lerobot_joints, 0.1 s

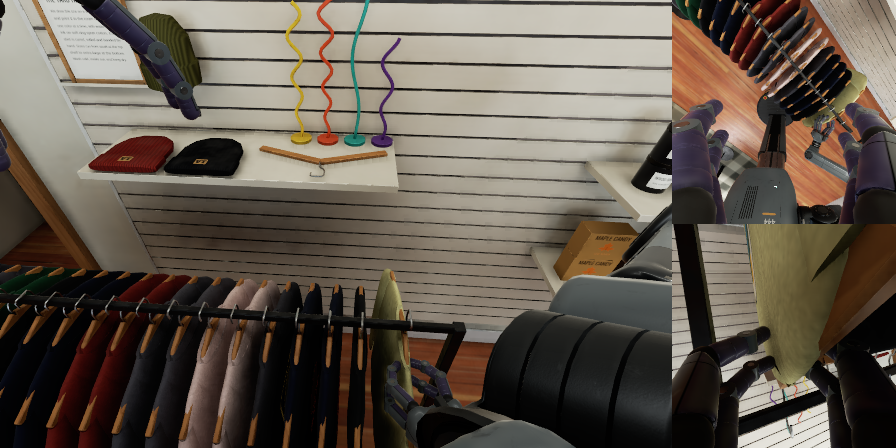R joints 146 97 128 139 123 90 -132, 276 -386 1054, 84 -37 -39, 46 88 15, 23, tips 22 -25 173, 22 17 174, -22 15 174, -22 -21 174. L joints 141 11 -115 69 -39 98 -39, 528 -83 1626, 0 0 -100, 0 -100 0, 151, tips 22 88 176, 22 -88 176, -22 -88 176, -22 88 176. Torso joints 934. Camera 115 -56 1765, 58 -50 -65, -65 -76 0
{"right_j1.pos": 145.8, "right_j2.pos": 96.7, "right_j3.pos": 128.1, "right_j4.pos": 139.1, "right_j5.pos": 123.0, "right_j6.pos": 89.9, "right_j7.pos": -132.0, "right_grip.pos": 15, "right_thumb_x.pos": 22.1, "right_thumb_y.pos": -25.0, "right_thumb_z.pos": 173.3, "right_index_x.pos": 22.1, "right_index_y.pos": 17.3, "right_index_z.pos": 173.8, "right_middle_x.pos": -22.1, "right_middle_y.pos": 15.3, "right_middle_z.pos": 174.0, "right_ring_x.pos": -22.1, "right_ring_y.pos": -20.8, "right_ring_z.pos": 174.1, "left_j1.pos": 141.0, "left_j2.pos": 10.5, "left_j3.pos": -115.4, "left_j4.pos": 69.4, "left_j5.pos": -39.4, "left_j6.pos": 97.8, "left_j7.pos": -39.2, "left_grip.pos": 100, "left_thumb_x.pos": 22.1, "left_thumb_y.pos": 87.6, "left_thumb_z.pos": 175.9, "left_index_x.pos": 22.1, "left_index_y.pos": -87.6, "left_index_z.pos": 175.9, "left_middle_x.pos": -22.1, "left_middle_y.pos": -87.6, "left_middle_z.pos": 175.9, "left_ring_x.pos": -22.1, "left_ring_y.pos": 87.7, "left_ring_z.pos": 175.9, "t1.pos": 934.1}

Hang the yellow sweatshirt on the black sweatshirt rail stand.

{"right_j1.pos": 144.7, "right_j2.pos": 96.2, "right_j3.pos": 127.1, "right_j4.pos": 138.7, "right_j5.pos": 122.2, "right_j6.pos": 90.1, "right_j7.pos": -130.3, "right_grip.pos": 6, "right_thumb_x.pos": 21.5, "right_thumb_y.pos": -7.7, "right_thumb_z.pos": 167.0, "right_index_x.pos": 23.1, "right_index_y.pos": -2.7, "right_index_z.pos": 166.5, "right_middle_x.pos": -21.1, "right_middle_y.pos": -11.5, "right_middle_z.pos": 159.2, "right_ring_x.pos": -21.1, "right_ring_y.pos": 8.2, "right_ring_z.pos": 160.0, "left_j1.pos": 141.1, "left_j2.pos": 10.6, "left_j3.pos": -115.4, "left_j4.pos": 69.5, "left_j5.pos": -39.4, "left_j6.pos": 97.8, "left_j7.pos": -39.2, "left_grip.pos": 100, "left_thumb_x.pos": 22.1, "left_thumb_y.pos": 87.6, "left_thumb_z.pos": 175.9, "left_index_x.pos": 22.1, "left_index_y.pos": -87.6, "left_index_z.pos": 175.9, "left_middle_x.pos": -22.1, "left_middle_y.pos": -87.6, "left_middle_z.pos": 175.9, "left_ring_x.pos": -22.1, "left_ring_y.pos": 87.7, "left_ring_z.pos": 175.9, "t1.pos": 934.2}
